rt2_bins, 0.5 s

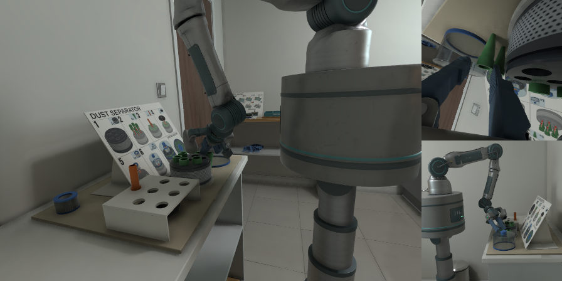R 424 140 951, 71 -34 -62, 43 90 -1, 42. Base. Camera -93 702 1177, 63 -74 -23, -77 -64 -6

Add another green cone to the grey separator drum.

0 128 128 128 128 128 128 183 128 128 128
